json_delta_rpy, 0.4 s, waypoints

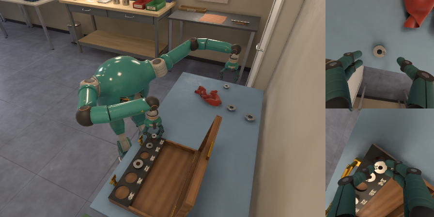R 489 -32 78, -1 1 -100, 31 95 1, 22, tips 0 -20 145, 12 20 146, -12 19 146. L 312 715 86, 1 0 -100, -71 -70 -1, 79, tips 0 49 145, 12 -48 147, -12 -48 147. Base. Camera 1128 -369 931, -63 39 -67, 53 85 0

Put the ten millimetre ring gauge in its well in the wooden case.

{"right": {"position": {"x": -1.0, "y": -0.2, "z": -17.6}, "rotation": {"roll": 0.1, "pitch": 0.0, "yaw": 0.0}, "grip": 0.06, "thumb": {"thumb_x": 0.0, "thumb_y": 16.1, "thumb_z": -6.0}, "index": {"index_x": 0.0, "index_y": -14.8, "index_z": -4.9}, "middle": {"middle_x": 0.0, "middle_y": -12.7, "middle_z": -4.8}}, "left": {"position": {"x": -0.2, "y": 0.1, "z": 0.0}, "thumb": {"thumb_x": 0.0, "thumb_y": 0.3, "thumb_z": 0.0}, "index": {"index_x": 0.0, "index_y": -0.3, "index_z": 0.0}, "middle": {"middle_x": 0.0, "middle_y": -0.3, "middle_z": 0.0}}}
